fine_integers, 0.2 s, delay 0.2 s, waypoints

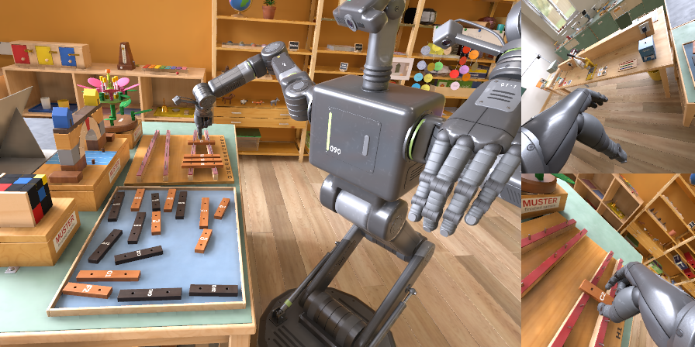R 95 -737 87, 0 -1 -100, -48 -88 1, 17, tips 15 24 124, 15 69 126, 7 44 69, -10 40 64, -21 39 58. L 414 341 404, 0 0 -100, -100 0 0, 96, tips 15 12 123, 21 -106 124, 4 -106 125, -13 -107 122, -28 -104 102. Base. Camera 804 450 586, -60 -67 -44, -76 65 7
9518,-73656,8677,30389,-7726,-33,1745,1483,2418,12449,1524,6889,12581,658,4437,6914,-1023,4022,6387,-2128,3905,5764,41364,34051,40358,-22229,22197,12,9600,1510,1200,12309,2106,-10566,12423,401,-10620,12530,-1251,-10689,12154,-2812,-10438,10221,0,0,0

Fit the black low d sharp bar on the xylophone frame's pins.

13795,-71926,10890,30811,-5858,-11,1772,1498,2339,12449,1521,6852,12500,658,4437,7114,-1023,4022,6587,-2128,3905,5964,41410,34074,40335,-22231,22207,28,9600,1510,1200,12309,2106,-10566,12423,400,-10620,12530,-1251,-10689,12155,-2812,-10439,10221,-55,-43,-1
